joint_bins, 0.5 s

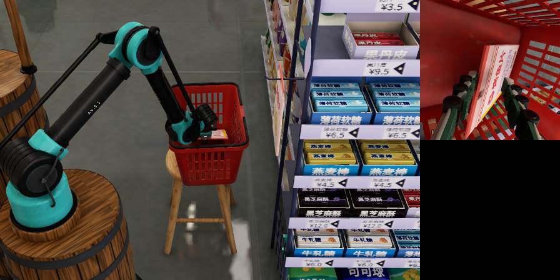R joints -88 60 159 30 68 33, 123 685 588, -45 39 -81, -61 53 59, 37. Camera 1248 -364 1826, -56 54 -63, 70 72 -1

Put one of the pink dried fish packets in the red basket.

120 149 128 88 150 147 120
